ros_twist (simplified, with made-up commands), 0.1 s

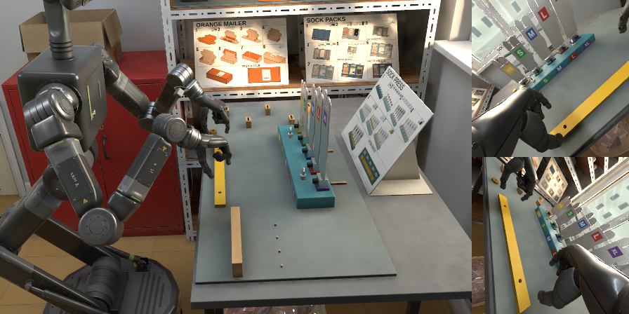R 461 -170 117, 29 -3 -96, 70 69 19, 36, tips 15 12 125, 15 82 126, 6 44 74, -10 41 66, -21 39 59. L 446 124 96, 7 -7 -99, -98 16 -8, 36, tips 15 -12 124, 15 -82 125, 6 -43 74, -10 -40 66, -22 -39 60. Base. Camera 514 -1360 807, 0 88 -48, 100 -2 -4

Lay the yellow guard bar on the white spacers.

right_twist: {linear: {x: -0.003, y: 0.001, z: -0.052}, angular: {x: 0.18, y: 0.27, z: -0.91}}
right_gripper: {position: 0.036}
right_thumb: {thumb_x: 0.000, thumb_y: 0.000, thumb_z: 0.000}
right_index: {index_x: 0.000, index_y: 0.000, index_z: 0.000}
right_middle: {middle_x: 0.000, middle_y: 0.000, middle_z: 0.000}
right_ring: {ring_x: 0.000, ring_y: 0.000, ring_z: 0.000}
right_little: {little_x: 0.000, little_y: 0.000, little_z: 0.000}
left_twist: {linear: {x: 0.014, y: 0.018, z: -0.114}, angular: {x: 0.12, y: 0.10, z: 0.38}}
left_gripper: {position: 0.036}
left_thumb: {thumb_x: 0.000, thumb_y: 0.000, thumb_z: 0.000}
left_index: {index_x: 0.000, index_y: 0.000, index_z: 0.000}
left_middle: {middle_x: 0.000, middle_y: 0.000, middle_z: 0.000}
left_ring: {ring_x: 0.000, ring_y: 0.000, ring_z: 0.000}
left_little: {little_x: 0.000, little_y: 0.000, little_z: 0.000}
cmd_vel: {linear: {x: 0.000, y: 0.000}, angular: {z: 0.00}}
